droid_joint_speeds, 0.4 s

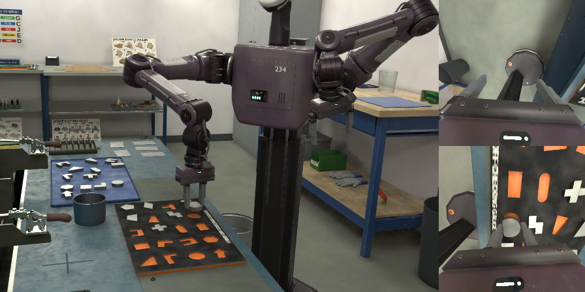R joints 91 36 -109 107 -72 -5 -70, 425 -134 52, -1 0 -100, 77 -64 0, 38. L joints 165 46 -142 141 -73 51 -154, 268 236 281, -25 8 -96, 64 -73 -23, 110. Torso joints 680. Base. Camera 1763 435 621, -91 -34 -26, -36 93 4

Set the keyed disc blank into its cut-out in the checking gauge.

[-0.05, -0.03, -0.02, -0.04, 0.05, -0.03, -0.03, 1.00, 0.00, 0.00, 0.00, 0.00, 0.00, 0.00, -0.01, 0.00, 0.000, 0.000, 0.000, 0.000]
